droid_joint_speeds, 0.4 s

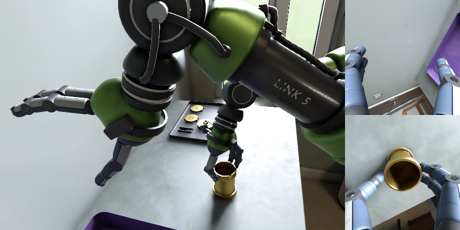R joints -26 13 71 23 -55 138, 522 25 94, -4 -6 -100, -51 -86 8, 59, tips 0 -38 144, 12 38 146, -12 38 146. L joints 11 17 109 0 -103 0, 682 343 410, 87 18 -46, -45 -9 -89, 126, tips 0 75 145, 12 -74 147, -12 -74 147. Torso joints 810. Base. Camera 428 525 598, 37 -78 -51, -93 -36 -12

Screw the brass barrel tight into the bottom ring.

[-0.05, -0.02, 0.03, -0.36, 0.09, 0.65, 0.65, 0.000, 0.000, 0.000, 0.000, 0.000, 0.000, 0.000, 0.000, 0.000, 0.00, 0.00, 0.00, 0.00, 0.00, 0.00, 0.00, 0.000, 0.000, 0.000, 0.000, 0.000, 0.000, 0.000, 0.000, 0.000, 0.000, 0.000, 0.000, 0.000]
